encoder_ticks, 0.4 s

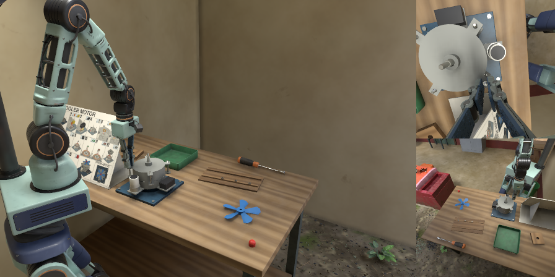R joints 4 13 29 137 -11 32 -86, 317 126 129, -1 1 -100, -87 -49 0, 10. Torso joints 392. Base. Camera -111 -1040 742, 52 76 -39, 82 -57 0
2089,2198,2373,3612,1925,2407,1072,10,392,0,0,2048

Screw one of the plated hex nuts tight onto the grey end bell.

2054,2195,2341,3612,1932,2408,1206,7,392,0,0,2048
